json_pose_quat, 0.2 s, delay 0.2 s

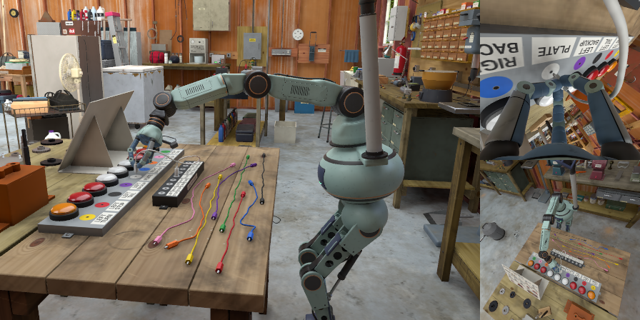R 718 334 64, 23 63 -74, 28 69 67, 1, tips 0 -4 142, 10 2 144, -10 2 144. Base. Camera 238 1642 464, 9 -96 -27, -99 -10 1
{"arm": {"position": [0.718, 0.334, 0.064], "rotation": [0.060, 0.174, 0.917, 0.353], "gripper": 0.001, "thumb": [0.000, -0.004, 0.142], "index": [0.010, 0.002, 0.144], "middle": [-0.010, 0.002, 0.144]}, "base": [0.000, 0.000, 0.000]}

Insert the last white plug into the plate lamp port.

{"arm": {"position": [0.720, 0.336, 0.058], "rotation": [0.053, 0.177, 0.922, 0.340], "gripper": 0.027, "thumb": [0.000, 0.014, 0.129], "index": [-0.022, -0.012, 0.118], "middle": [0.022, -0.012, 0.117]}}
